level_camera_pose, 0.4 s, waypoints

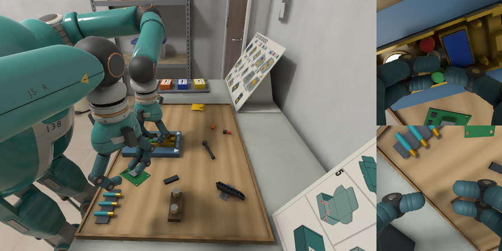R -131 314 298, 0 100 0, 61 0 80, 28, tips 0 -23 129, 12 22 131, -12 22 131. L -123 394 526, 0 100 0, 91 0 -42, 6, tips 0 13 129, 12 -7 130, -12 -14 131. Base. Camera 430, -1 54 84, 100 2 0
R467578325500600500561500580028t500500500i500500500m500500500 L469599382500600500591500458006t500500500i500500500m500500500 B500500500

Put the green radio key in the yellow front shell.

R467578325500600500561500580027 L469599382500600500591500458016t500505500i500495500m500496500
